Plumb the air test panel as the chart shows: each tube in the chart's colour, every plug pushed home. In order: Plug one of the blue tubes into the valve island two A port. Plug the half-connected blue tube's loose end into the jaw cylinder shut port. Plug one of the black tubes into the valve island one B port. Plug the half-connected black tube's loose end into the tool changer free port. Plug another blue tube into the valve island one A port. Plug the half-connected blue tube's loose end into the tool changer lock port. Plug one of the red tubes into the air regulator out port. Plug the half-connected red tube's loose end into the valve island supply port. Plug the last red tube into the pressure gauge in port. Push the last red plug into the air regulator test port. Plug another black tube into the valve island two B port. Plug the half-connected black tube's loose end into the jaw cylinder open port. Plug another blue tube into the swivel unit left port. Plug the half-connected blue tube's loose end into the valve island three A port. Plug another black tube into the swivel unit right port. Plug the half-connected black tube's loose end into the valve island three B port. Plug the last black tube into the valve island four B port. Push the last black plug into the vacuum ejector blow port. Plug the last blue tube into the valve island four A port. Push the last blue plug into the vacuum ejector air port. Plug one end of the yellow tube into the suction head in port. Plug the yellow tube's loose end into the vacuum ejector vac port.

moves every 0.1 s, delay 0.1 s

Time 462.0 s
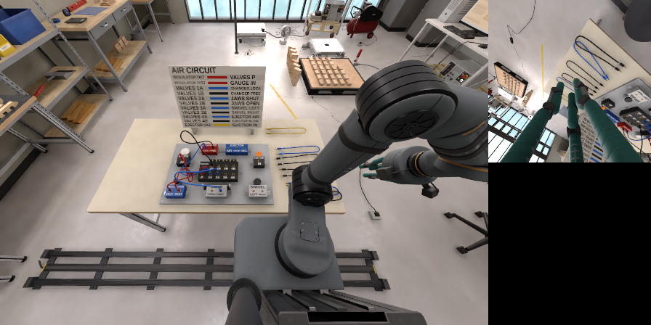C557 R615631328508589544482545413024e557539302 E500557

R491503509495505505500
R488504512493506507500
R485505516492508510500
R483506518491510512500
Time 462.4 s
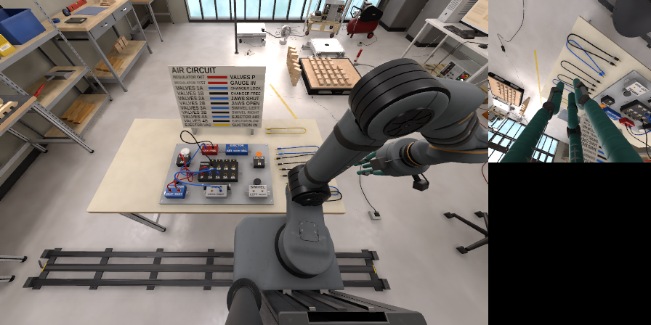C557 R610633333502594534469533411024e556539304 E500557

R482506518490510512500
R481506519490510512500
R482506519490511511500
R482507518490511511500
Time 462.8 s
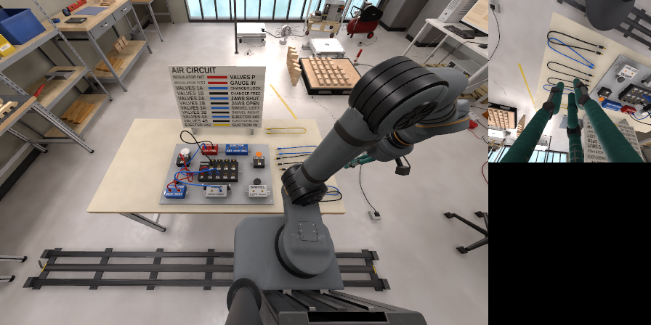C557 R603635341490597522453515413024e558540307 E500557

R482507519490510512500
R483507519491510512500
R483507519491511512500
R482507519490511512500
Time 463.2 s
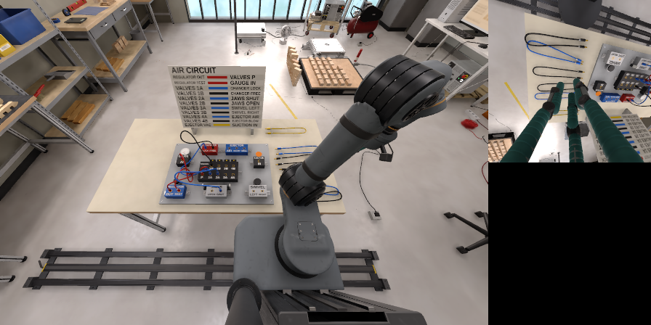C557 R595638349476597509440492421024e565542315 E500557

R482507519490510512500
R483508519491510512500
R483508518491511512500
R483507518491511512500
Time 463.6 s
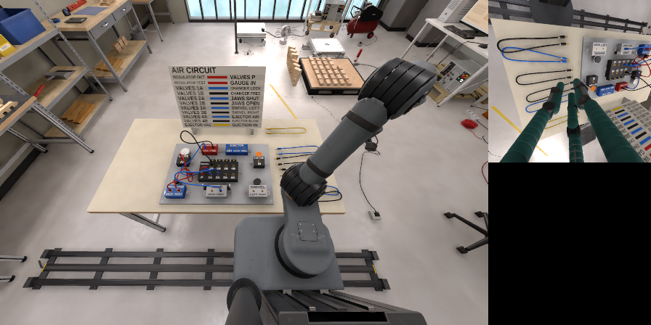C557 R587641357460592499432469434024e573548324 E500557

R483507519491511512500
R483508519491510512500
R483508518490510512500
R482508519490511512500
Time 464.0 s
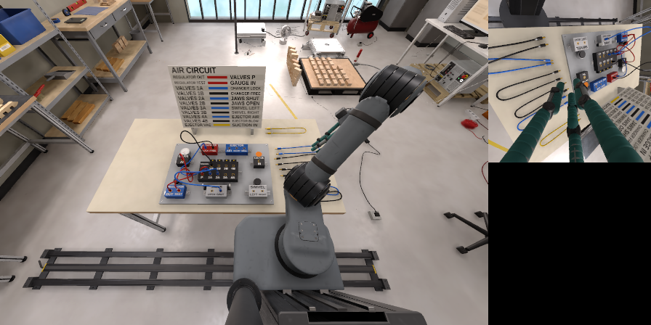C557 R579645366442581492430445454024e584557336 E500557

R483508519491511512500
R483508518491510512500
R483508518491510512500
R483508518491511512500
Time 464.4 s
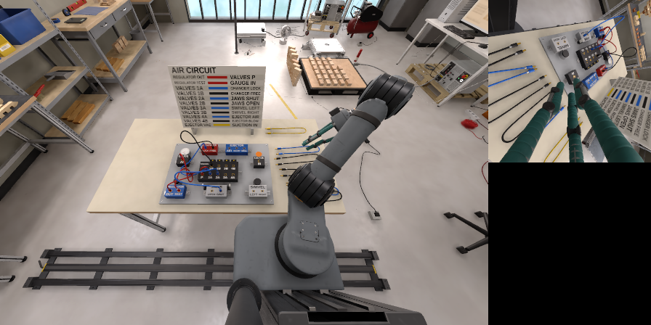C557 R571648374427568491436428474024e591567344 E500557

R484510517491511512500
R485513516491510511500
R488519513493507509500
R491527510495506506500
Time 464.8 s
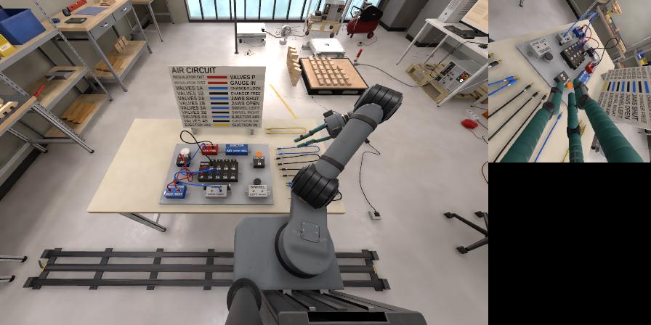C557 R565654380416554493446416493024e596578351 E500557

R495537506498504503500
R498544503499502501500
R500547501500501500500
R500547501
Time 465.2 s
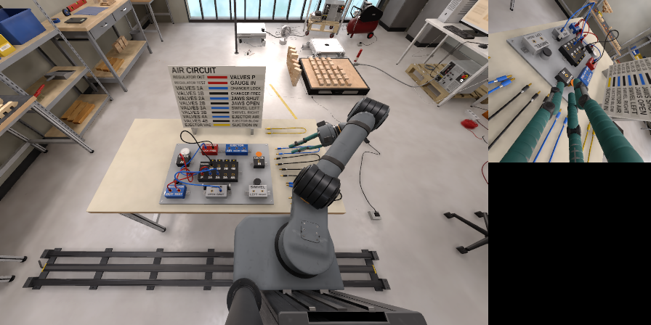C557 R563670382414551494449414497024e599589354 E500557

R500544500e501535504
R500541500
R500534500
R501526501
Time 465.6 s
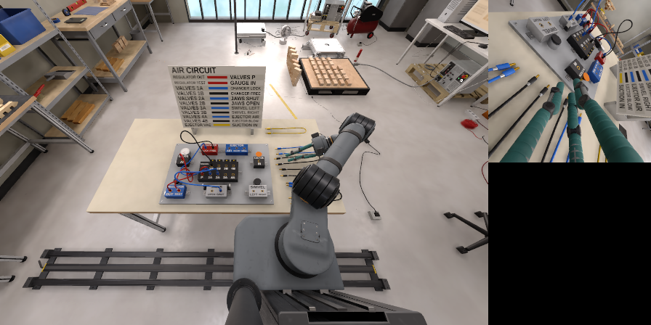C557 R563689382414550494450414497024e601606356 E500557

R502517501
R500511500
hold
hold
